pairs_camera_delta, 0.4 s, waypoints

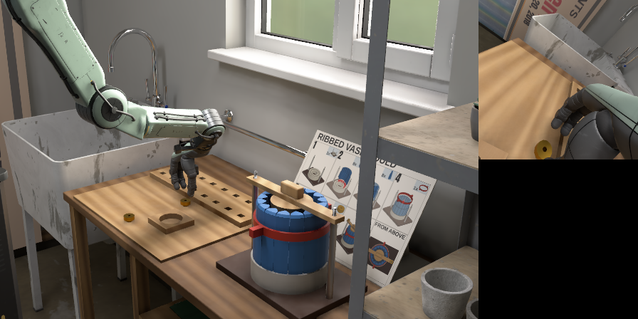R -163 85 1886, 0 93 36, -54 -30 79, 46, tips 19 24 149, 31 89 150, 8 89 150, -13 48 80. Camera 814, 0 -94 -35

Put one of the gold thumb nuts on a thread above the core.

position x=-1 y=+28 z=+10 rotation rx=-0.4 ry=-0.6 rz=+0.1 grip=-9 thumb thumb_x=+0 thumb_y=+4 thumb_z=+0 index index_x=+0 index_y=-5 index_z=+0 middle middle_x=+0 middle_y=-5 middle_z=+0 ring ring_x=+0 ring_y=+0 ring_z=+0
